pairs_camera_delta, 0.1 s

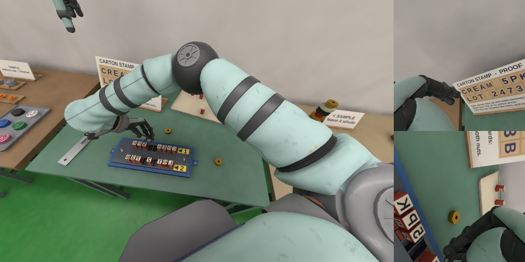R -175 28 492, 48 72 50, 20 -64 74, 0, tips 13 35 104, 20 42 105, 6 41 105. L -250 -228 264, -5 59 81, 38 76 -53, 81, tips 13 10 103, 20 -89 104, 5 -89 105. Base. Head -23 47. Camera 505, 5 -59 -81

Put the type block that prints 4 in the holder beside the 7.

R: position x=+3 y=-14 z=-12 rotation rx=+0.0 ry=+0.0 rz=+0.0 thumb thumb_x=+0 thumb_y=+2 thumb_z=-1 index index_x=+0 index_y=+0 index_z=+0 middle middle_x=+0 middle_y=+0 middle_z=+0 | L: position x=+0 y=+0 z=+0 thumb thumb_x=+0 thumb_y=+0 thumb_z=+0 index index_x=+0 index_y=+0 index_z=+0 middle middle_x=+0 middle_y=+0 middle_z=+0 | base forward=+0 left=+0 turn_left=+0.0
